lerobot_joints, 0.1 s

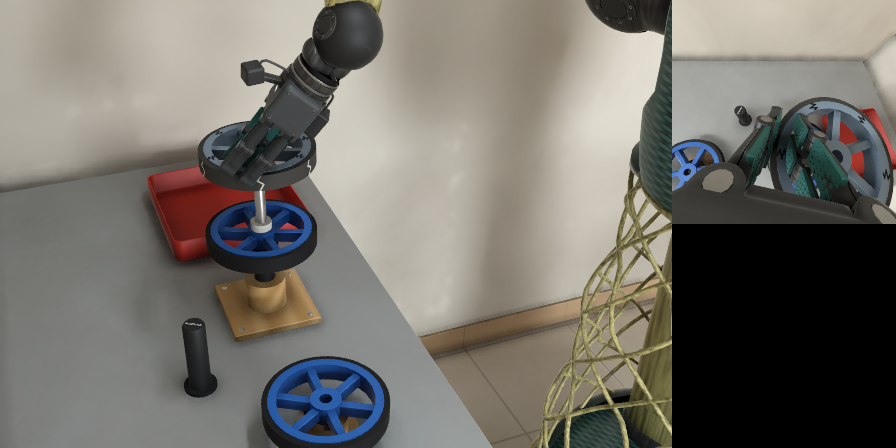R joints 153 30 5 125 -106 -48 123, 680 -430 308, 41 -45 -79, -73 -68 1, 18. Torso joints 684. Camera 1294 385 868, -58 -60 -55, -72 70 0
{"j1.pos": 152.6, "j2.pos": 30.4, "j3.pos": 4.9, "j4.pos": 125.3, "j5.pos": -106.4, "j6.pos": -47.6, "j7.pos": 123.1, "grip.pos": 16, "t1.pos": 684.4}

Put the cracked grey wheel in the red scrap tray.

{"j1.pos": 153.1, "j2.pos": 30.7, "j3.pos": 4.3, "j4.pos": 125.5, "j5.pos": -106.6, "j6.pos": -47.5, "j7.pos": 122.7, "grip.pos": 7, "t1.pos": 684.5}
